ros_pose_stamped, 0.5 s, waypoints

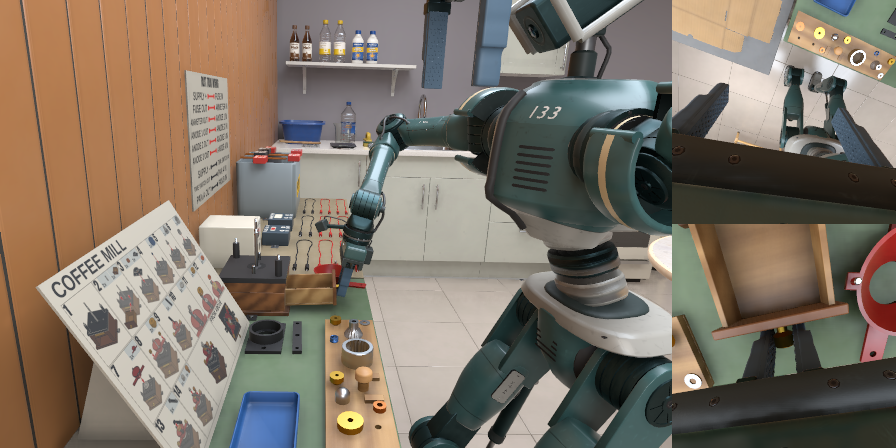R 347 -288 795, 23 -3 -97, -13 -99 0, 19. L 350 261 1248, 0 0 -100, 0 -100 0, 110. Base. Camera 533 688 1224, -16 -95 -26, -99 16 3
right_pose: {position: {x: 0.3475, y: -0.2882, z: 0.7948}, orientation: {x: 0.991, y: -0.066, z: 0.117, w: 0.009}}
right_gripper: {position: 0.0187}
left_pose: {position: {x: 0.3499, y: 0.2612, z: 1.2485}, orientation: {x: 1.000, y: 0.000, z: 0.000, w: 0.000}}
left_gripper: {position: 0.1100}
base: {forward: 0.0000, left: 0.0000, turn_left: 0.000}

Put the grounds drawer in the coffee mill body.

right_pose: {position: {x: 0.3961, y: -0.2952, z: 0.7900}, orientation: {x: 0.987, y: -0.068, z: 0.145, w: 0.010}}
right_gripper: {position: 0.0000}
left_pose: {position: {x: 0.3499, y: 0.2609, z: 1.2483}, orientation: {x: 1.000, y: 0.000, z: 0.000, w: 0.000}}
